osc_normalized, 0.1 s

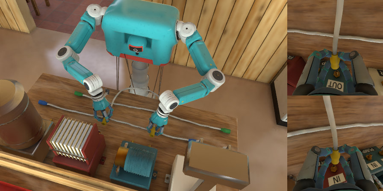R 564 -33 76, 24 29 -93, 68 63 38, 24, tips 0 -15 121, 17 0 122, 0 22 123, -21 0 123. L 561 223 77, 22 -19 -96, -68 67 -29, 24, tips 0 15 122, 17 0 121, 0 -22 123, -21 0 122. Base. Camera 1088 268 1011, -61 -13 -78, -26 96 5

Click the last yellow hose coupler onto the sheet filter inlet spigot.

[0.010, -0.001, -0.007, 0.000, 0.000, 0.000, 0.85, 0.000, 0.000, 0.000, 0.000, 0.000, 0.000, 0.000, 0.000, 0.000, 0.000, 0.000, 0.000, 0.010, 0.000, -0.008, 0.002, -0.001, -0.005, 0.86, 0.000, 0.000, 0.000, 0.000, 0.000, 0.000, 0.000, 0.000, 0.000, 0.000, 0.000, 0.000, 0.000, 0.000, 0.000]
